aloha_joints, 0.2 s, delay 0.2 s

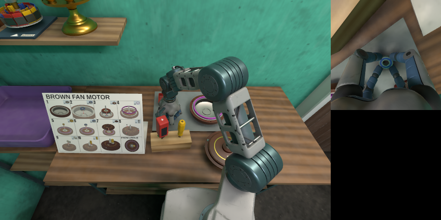R joints 16 -59 38 97 0 45 23, 525 239 850, 0 0 -100, 94 35 0, 34, tips 0 -27 157, 27 0 157, 0 26 157, -26 0 157. Torso joints 589. Base. Head 9 51. Camera 15 176 1555, 62 10 -78, 16 -99 0
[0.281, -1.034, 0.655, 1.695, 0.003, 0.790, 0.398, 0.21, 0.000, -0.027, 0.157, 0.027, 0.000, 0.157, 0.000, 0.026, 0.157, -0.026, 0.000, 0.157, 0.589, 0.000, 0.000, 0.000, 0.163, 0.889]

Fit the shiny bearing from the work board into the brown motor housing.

[0.276, -1.023, 0.550, 1.686, 0.005, 0.904, 0.390, 0.12, 0.000, -0.014, 0.151, 0.005, 0.000, 0.147, 0.000, 0.005, 0.147, -0.005, 0.000, 0.147, 0.589, 0.000, 0.000, 0.000, 0.161, 0.888]
